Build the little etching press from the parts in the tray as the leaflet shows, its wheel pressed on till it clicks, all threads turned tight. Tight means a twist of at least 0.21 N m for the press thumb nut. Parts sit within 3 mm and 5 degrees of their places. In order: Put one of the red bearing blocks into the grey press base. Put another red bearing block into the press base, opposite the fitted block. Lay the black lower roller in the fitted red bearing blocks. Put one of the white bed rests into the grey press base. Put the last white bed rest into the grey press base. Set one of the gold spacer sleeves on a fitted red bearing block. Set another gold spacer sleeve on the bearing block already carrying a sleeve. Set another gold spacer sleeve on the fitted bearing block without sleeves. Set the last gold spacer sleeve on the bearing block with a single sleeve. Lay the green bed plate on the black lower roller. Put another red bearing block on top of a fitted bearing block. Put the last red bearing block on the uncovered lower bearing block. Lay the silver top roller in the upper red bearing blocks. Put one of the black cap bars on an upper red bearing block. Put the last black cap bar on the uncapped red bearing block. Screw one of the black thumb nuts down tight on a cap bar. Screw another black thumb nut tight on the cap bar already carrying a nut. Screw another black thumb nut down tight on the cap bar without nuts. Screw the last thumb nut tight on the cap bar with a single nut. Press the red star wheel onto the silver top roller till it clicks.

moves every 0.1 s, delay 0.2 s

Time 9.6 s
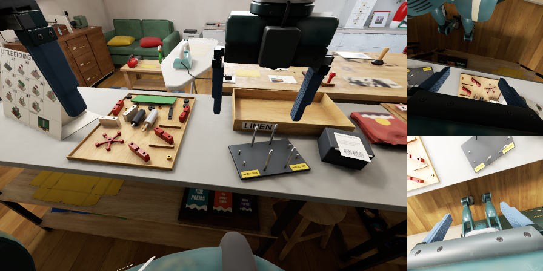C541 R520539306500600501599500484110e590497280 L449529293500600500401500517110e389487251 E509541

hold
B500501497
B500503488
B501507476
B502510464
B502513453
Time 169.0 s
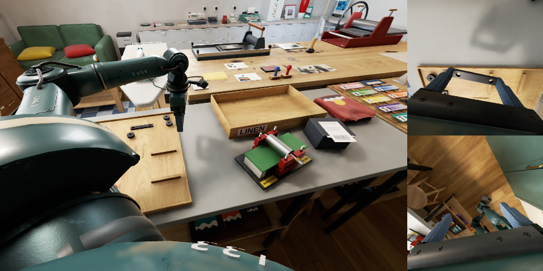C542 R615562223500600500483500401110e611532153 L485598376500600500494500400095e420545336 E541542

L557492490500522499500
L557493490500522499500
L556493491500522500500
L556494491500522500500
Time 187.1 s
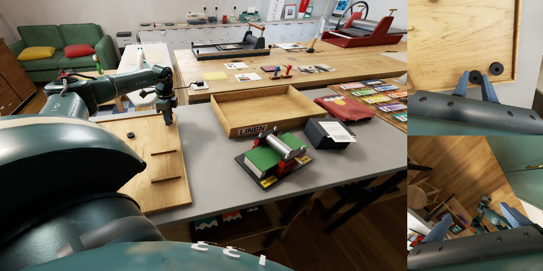C542 R615561223500600500483500401110e611532153 L465615401500600500518500598028e424552338 E541542

L531468490499501500500
L546482485499502500500
L554491483500502500500
L555493482500502500500
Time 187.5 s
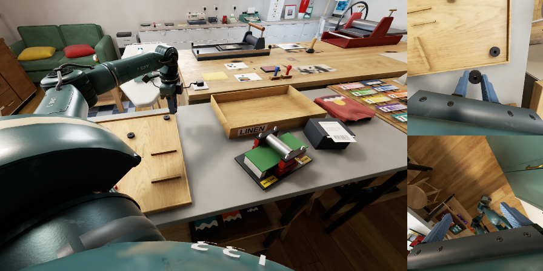C542 R615562223500600500483500401110e611532153 L475600398500600500519500598028e425547339 E541542

L555494482500502500500
L555494482500502500500
L556493483500502499500
L555493483499503499500
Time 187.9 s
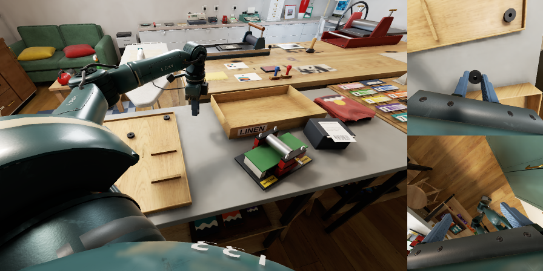C542 R615562223500600500483500401110e611532153 L498597389500600500522500598028e436549344 E541542

L554494482
L555494482500502500500
L555493482501502500500e546495503
L555494482500503500500e545493499
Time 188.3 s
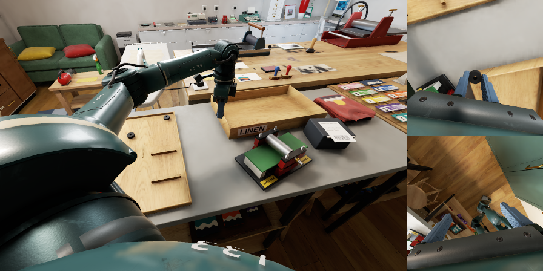C542 R615562223500600500483500401110e611532153 L522594381500600500525500597028e452550347 E541542

L554495482
L554496482500502500500
L554497482500502500500
L551498483500502499500
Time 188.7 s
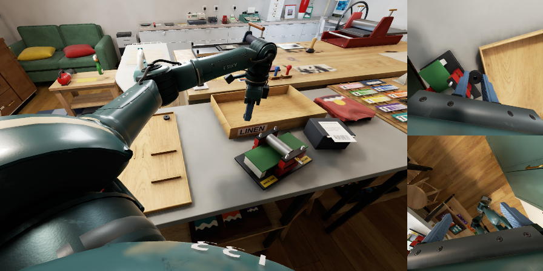C542 R615561223500600500483500401110e611532153 L545591373500600500528501596028e473548347 E541542

L540500486501502499500
L528500491
L514500495500501500500
L505500498
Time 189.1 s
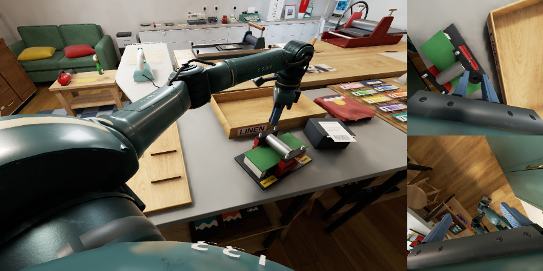C542 R615561223500600500483500401110e611532153 L564590366500600500531500595028e493545341 E541542

hold
hold
L499504501501482500500
L499509502501466500500
L499511501501473500500
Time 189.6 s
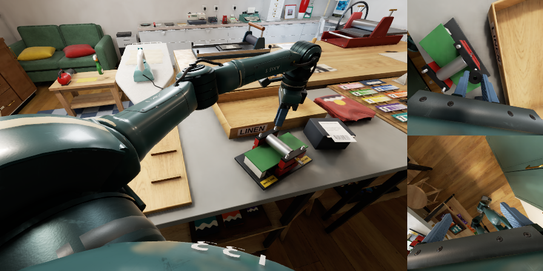C542 R615561223500600500483500401110e611532153 L567590365500600500531500595028e497545339 E541542

L500510501501487500500
L500510500
L500510500
L500510501
